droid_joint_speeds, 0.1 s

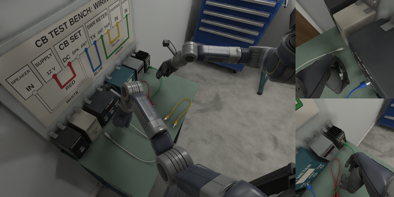R joints 77 56 -94 98 42 -61 112, 530 -300 950, 40 59 -70, 37 -80 -47, 12, tips 17 28 106, 17 66 108, 6 43 74, -10 40 66, -21 39 60. L joints -28 48 -8 46 -12 -91 129, 583 -30 884, 24 -40 -89, -3 -91 40, 0, tips 19 -37 106, 20 -51 107, 7 -44 69, -10 -42 61, -22 -40 55. Torso joints 669. Base. Camera 270 278 1602, 29 -53 -80, -88 -47 -1

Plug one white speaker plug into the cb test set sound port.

[0.00, 0.00, 0.00, 0.00, 0.00, 0.00, 0.00, 0.87, 0.000, 0.000, 0.000, 0.000, 0.000, 0.000, 0.000, 0.000, 0.000, 0.000, 0.000, 0.000, 0.000, 0.000, 0.000, -0.05, 0.07, -0.09, -0.19, -0.16, 0.00, 0.13, 1.00, 0.000, 0.000, 0.000, 0.000, 0.000, 0.000, 0.000, 0.000, 0.000, 0.000, 0.000, 0.000, 0.000, 0.000, 0.000, 0.000, 0.000, 0.000, 0.00]
